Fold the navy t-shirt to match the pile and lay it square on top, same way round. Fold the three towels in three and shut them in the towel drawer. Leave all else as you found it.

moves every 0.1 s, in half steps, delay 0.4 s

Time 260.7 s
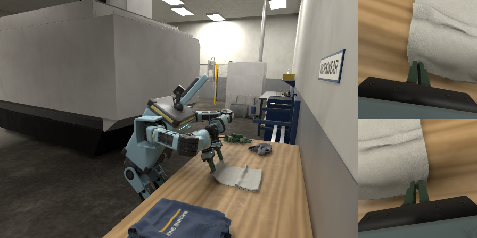C512 R556656574532594486459500409009e511595510 L575657621532594486459500409004e594594694

R506494497502500502500 L506494497
L500500500500500500500
hold
hold
hold
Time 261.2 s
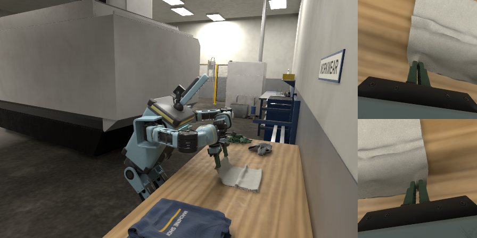C512 R562648571523597490459500409009e511591510 L582650618523597490459500409004e594589695

R500502498
hold
R500502498
hold
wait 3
B504500500
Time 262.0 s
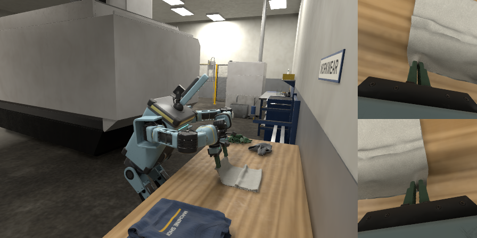C512 R562648571523597490459500409009e510591510 L582650618523597490459500409004e594590695

B517500500
R502502500 B532500500
B543500500
B545500500
B536500500
B519500500
hold
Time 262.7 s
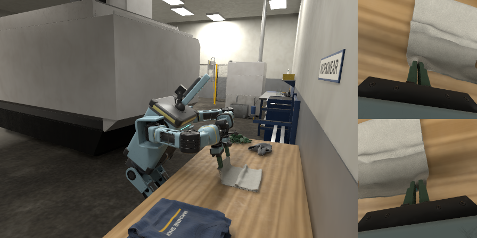C512 R567648568523597490459500409009e517591507 L587649616523597490459500409004e600590693

hold
hold
hold
hold
hold
